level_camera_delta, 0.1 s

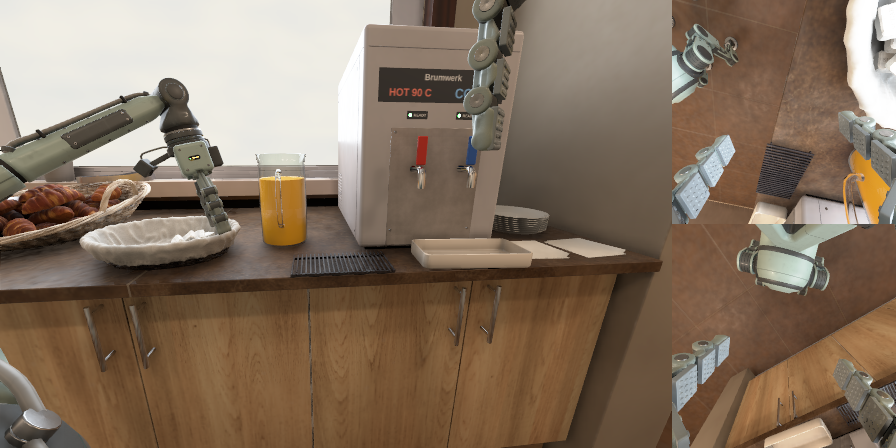R 144 -1 130, 0 100 0, -77 0 63, 116. L -229 146 498, 26 97 0, -51 14 85, 116. Camera 254, 0 26 96, 100 0 0

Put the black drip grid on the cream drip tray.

R500500500500500500500 L529532517505514496500
